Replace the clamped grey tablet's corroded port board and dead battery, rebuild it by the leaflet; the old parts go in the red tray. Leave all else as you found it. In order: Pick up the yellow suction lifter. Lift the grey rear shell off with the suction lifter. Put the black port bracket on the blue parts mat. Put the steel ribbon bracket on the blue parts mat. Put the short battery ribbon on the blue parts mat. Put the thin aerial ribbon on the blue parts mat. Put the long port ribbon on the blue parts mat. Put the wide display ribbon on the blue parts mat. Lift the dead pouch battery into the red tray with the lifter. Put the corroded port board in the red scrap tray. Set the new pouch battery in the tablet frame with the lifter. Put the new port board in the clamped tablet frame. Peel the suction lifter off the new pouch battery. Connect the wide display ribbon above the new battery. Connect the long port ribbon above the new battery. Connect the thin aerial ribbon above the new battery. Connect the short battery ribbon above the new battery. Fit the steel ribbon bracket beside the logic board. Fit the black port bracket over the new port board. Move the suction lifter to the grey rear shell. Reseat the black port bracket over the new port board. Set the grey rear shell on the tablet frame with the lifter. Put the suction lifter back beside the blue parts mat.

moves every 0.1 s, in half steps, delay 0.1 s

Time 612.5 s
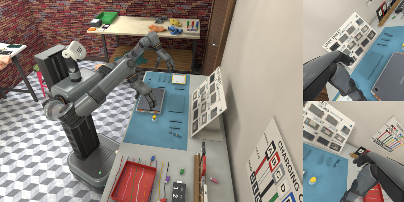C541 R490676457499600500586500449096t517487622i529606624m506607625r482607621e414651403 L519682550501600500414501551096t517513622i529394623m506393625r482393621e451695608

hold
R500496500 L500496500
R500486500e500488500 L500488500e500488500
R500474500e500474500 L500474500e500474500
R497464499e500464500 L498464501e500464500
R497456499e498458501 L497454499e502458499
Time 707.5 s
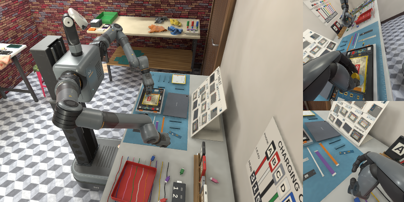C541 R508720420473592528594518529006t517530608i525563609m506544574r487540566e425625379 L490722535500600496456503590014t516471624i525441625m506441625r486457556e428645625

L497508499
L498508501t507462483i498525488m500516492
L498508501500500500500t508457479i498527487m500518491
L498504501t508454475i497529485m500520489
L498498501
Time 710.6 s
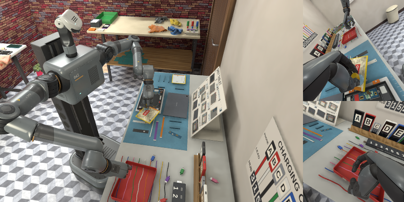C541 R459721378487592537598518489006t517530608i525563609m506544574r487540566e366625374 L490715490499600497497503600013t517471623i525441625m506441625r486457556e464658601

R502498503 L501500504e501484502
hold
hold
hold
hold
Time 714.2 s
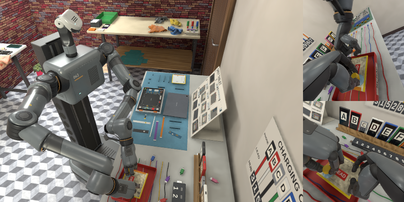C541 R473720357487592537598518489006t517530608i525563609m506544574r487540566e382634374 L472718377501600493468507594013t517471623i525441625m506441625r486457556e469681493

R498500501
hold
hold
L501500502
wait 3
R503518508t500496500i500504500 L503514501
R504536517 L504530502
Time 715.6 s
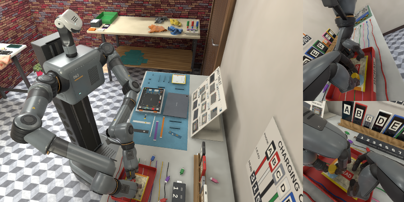C541 R473733363487592537598518489012t517527608i526566609m506544574r487540566e384639374 L473726377501600494468506594013t517471623i525441625m506441625r486457556e467684493

R499520510 L502506499504500502500
R499518506e510504501
R501516502
R500520500 L500502500
R497522499 L500498500
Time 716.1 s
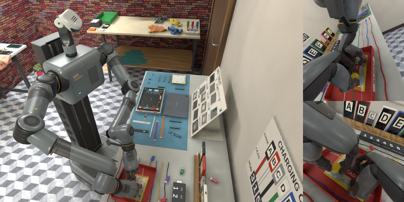C541 R474737365488592537598517489011t517527608i526564607m506544574r487540566e386641374 L473727377500600496468504595013t517471623i525441625m506441625r486457556e466683492

R494522499501500504500i500504504 L500494500
Ri501505504 L501490497
R492520498i501507505 L501486497
L499482498e509490499
Ri500509506 L499480498t508455476m500521488
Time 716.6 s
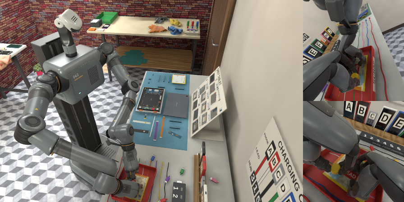C541 R474737365489592537598516489010t518526607i525562606m506544574r487540566e386641374 L473727377499600496467503594013t517471623i525440625m506441625r486457556e467682492

Ri501509506 L500484500
Ri501510507 Lt508457478i497528486m500519489
Lt507463483i498525488m500516491
Ri501511507 L504504495t506467486i498523489m500514492
Ri501511507 Lm500514493
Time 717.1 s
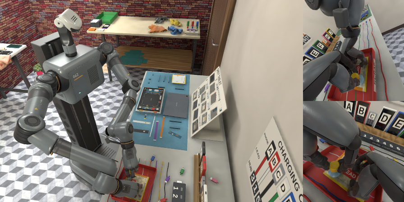C541 R474737365489592537598516489011t518526608i526564607m506544574r487540566e386641374 L473724377500600496468504595014t517471624i525441625m506442624r486457556e467681492

Rt500503500i500504505
R494518499t500503499i500500501 L502500496
R494512499t501512496i499491497m500500498r500500498 L502498496
R493506500t503521490i499483491m500500497r500500497 L503494498
R494498499t504526486i498478486 L503486501
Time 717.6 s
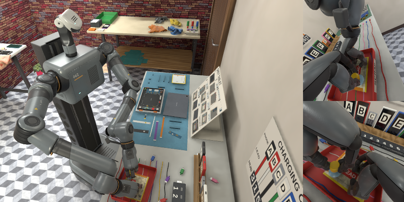C541 R474737365488592537598517489002t518533606i525559606m506544574r487540565e385640374 L473723377499600496468504595014t517471624i525441625m506442624r486457556e468681492

R497484495t503518491i499484491m500500497r500500497 L502462511
R500468493t499491505i501508506m500500503r500500503 L508446526
R501450497 L520456556500502500500e541504547
R499434503 L530478586501506502500t506464484i498524489m500515492e556512578
R501430523498504501500t499495502 L536494601501508502500t506459481i498526487m500517491e553518594
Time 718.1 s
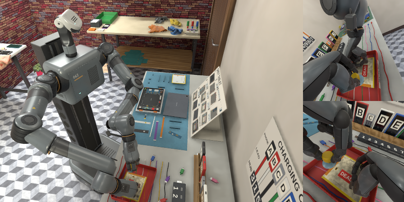C541 R473729363487592537598518489000t518535606i525559608m506544574r487540566e382635374 L476713385500600496469504595014t517471624i525441625m506442624r486457556e477682503

R503438548496506501500 L538500604500508500500t507456478i497528486m500519490e541520598
R502460568491512501500 L536502601503506501500t507454476i497529485m500520489
R499484582488518501500e497432517 L532502596503506501500
R499496582489520498500 L529502584501506502500
R499498578492516498500 L528502575501506502500
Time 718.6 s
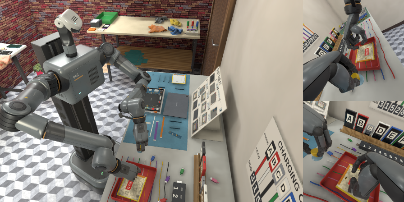C541 R473718379490595531596517477004t517532608i525561609m506544575r487540567e379618377 L486713412500600496475504597013t517471623i525441625m506442624r486457556e484686528

R499502578493514500500e496498501 L525502567
R500504587491516501500e483538485 L527502578503504501500t507458479i498527487m500518490
R501500595487520499500e492546484 L532502592502506499500t508457479
R502496602486522497500e520532494 L536502601500506500500t507458479
R504496608486522497500e544520502 L538500604501506502500t508454476i497529485m500520489
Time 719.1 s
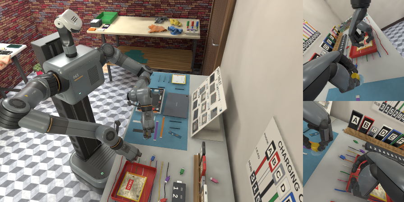C541 R473718403495597522591514460004t517532608i525561609m506544575r487540567e380623376 L494713435500600496479504598014t517471623i525441625m506442624r486457556e485685552

R505498609487522499500e569516510 L538500602501506502500
R504500610487522499500e587512519 L538502602501506502500
R501500607487520499500e596510530 L537500600500506500500
R501500607488520501500e606510545 L536500601500508500500
R500500605487520502500e611512559 L536500601501508502500
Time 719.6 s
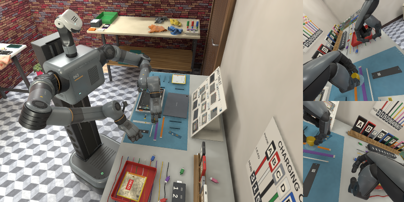C541 R474717433499599510581507442004t517532608i525561609m506544575r487540567e404626382 L504713463499600496485504599013t517471623i525441625m506442624r486457556e479676578

R501500603486520500500e608514570 L537500600503506501500
R501500588488518501500e591512572 L537500600502506499500t508455477
R501500567493514500500 L535500599500506500500t507461482i498525488m500516491
R499500539496508501500 L535500599501506502500t506464484i498524489m500515492
L536500598501506502500t507460481i498526487m500517491
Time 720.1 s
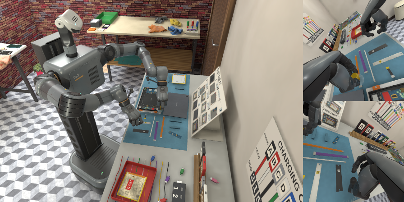C541 R474717456500600500570500429004t517532608i525561609m506544575r487540567e425630399 L514713492499600496492504600014t517471624i525441625m506442624r486457556e469660596

L535500597501506502500t507456477i497528485m500519489
L534500595503506501500t508454476i497529485m500520489
R500500500 L530500581502504499500
L523502564500504500500
L513502537t508455477m500519489
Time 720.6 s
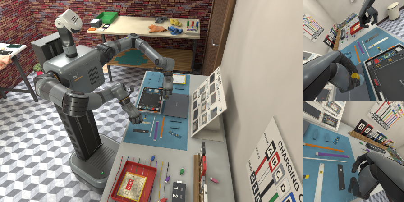C541 R474717457500600500570500429004t517532608i525561609m506544575r487540567e425630399 L523713516500600496496504600013t517471624i525441625m506442624r486457556e461654603

L504500514t506461482i498525488m500516491
Lt506465486i498523490m500514493
Lt506466486
hold
hold
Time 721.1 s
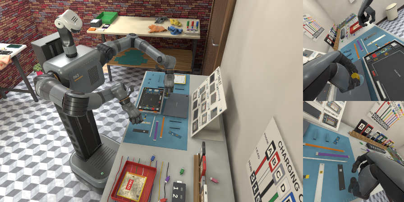C541 R474717457499600500570500429004t517532608i525561609m506544575r487540567e425630399 L524713520499600496497503600014t517471624i525441625m506442624r486457556e461654603

hold
L497500499
hold
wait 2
B500500503
B501500513
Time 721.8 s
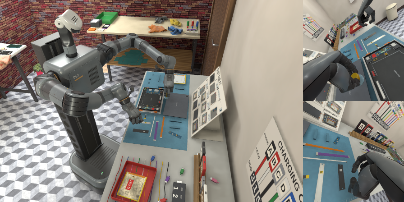C541 R474717457499600500570500429004t517532608i525561609m506544575r487540567e425630399 L524713520499600497497503600014t517471624i525441625m506442624r486457556e461654603

B502500529
B504500545
R501500504 L501500504 B505500557
L501500504 B506500565
R501500502 L499500503 B506500568
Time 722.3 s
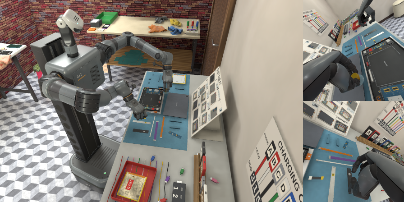C541 R481717471499600500580500440004t517532608i525561609m506544575r487540567e444630407 L522713540500600497483503598014t517471624i525441625m506442624r486457556e444654615

L498500501 B505500567
Lt504466486i498523490m500513494 B505500562
B505500555
B504500542
L501500497 B502500526
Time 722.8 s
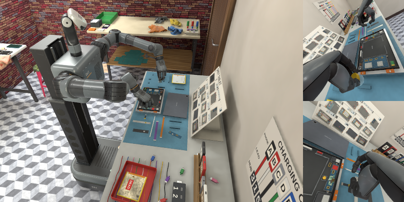C541 R489717495499600500592500460004t517532608i525561609m506544575r487540567e466630423 L511713572500600496460504592014t517471624i525441625m506442625r486457556e420654626

B501500509
R498498494 L501498494
hold
hold
hold
